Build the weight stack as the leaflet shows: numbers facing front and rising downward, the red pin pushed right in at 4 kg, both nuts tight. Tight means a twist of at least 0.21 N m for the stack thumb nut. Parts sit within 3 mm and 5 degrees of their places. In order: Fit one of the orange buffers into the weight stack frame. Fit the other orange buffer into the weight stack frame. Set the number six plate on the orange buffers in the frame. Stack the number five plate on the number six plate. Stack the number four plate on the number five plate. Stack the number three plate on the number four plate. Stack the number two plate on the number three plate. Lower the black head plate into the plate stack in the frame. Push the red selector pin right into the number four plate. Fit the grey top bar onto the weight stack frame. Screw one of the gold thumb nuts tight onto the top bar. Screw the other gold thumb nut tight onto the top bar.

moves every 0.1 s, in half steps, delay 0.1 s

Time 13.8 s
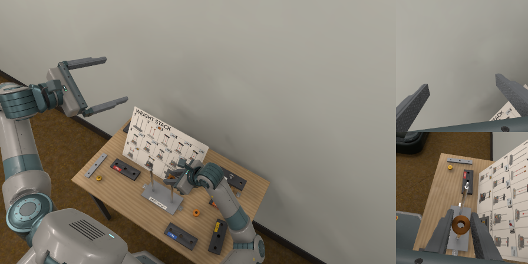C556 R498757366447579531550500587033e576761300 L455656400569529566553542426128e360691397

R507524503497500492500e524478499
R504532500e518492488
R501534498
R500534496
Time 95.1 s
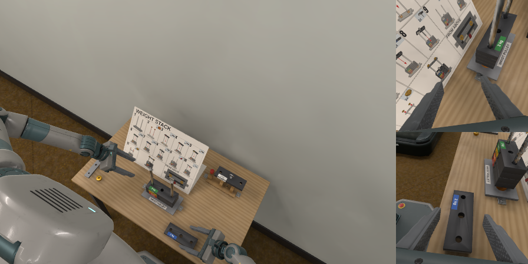C556 R519816322433564537548500588082e595726234 L454800396562579505508500400072e348693380

R470544516
R472542515
R478534511
R490520504
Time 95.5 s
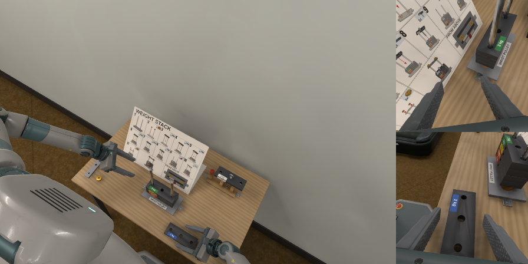C556 R514824325432564537547500588082e589733238 L454800396562579505508500400072e348693380

R496508500
hold
R499500497500500500463
hold
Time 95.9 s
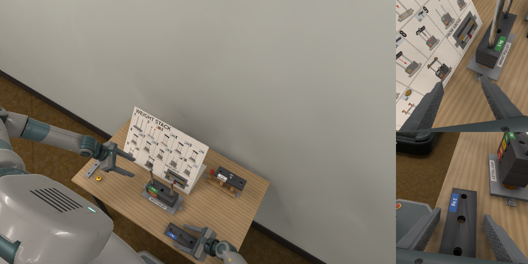C556 R513826326433564537547499588068e589733238 L454800396562579505508500400072e348693380

hold
hold
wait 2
R500470500e519482506
R499440502500502500500
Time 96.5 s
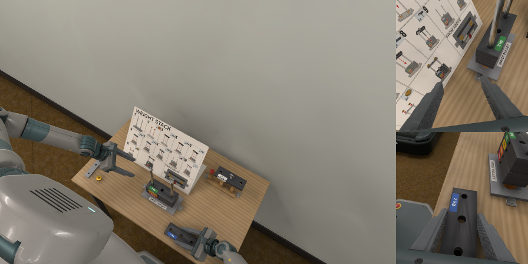C556 R513826326432564536547500588056e589733239 L454800396562579505508500400072e348693380

R497402512502504501500
R496384516502506501500
R493368523504510502500
R491366527504512502500
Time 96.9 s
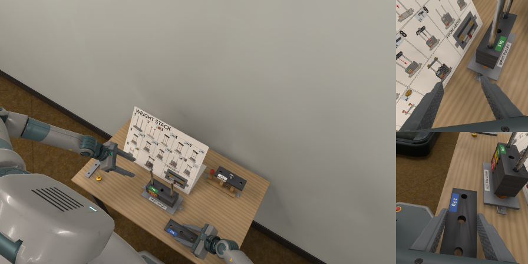C556 R513810328435565538550499587056e597724238 L454800396562579505508500400072e348693380

R488366530504512502500
R485370533504510502500
R479370535506510502500
R475374540506510502500
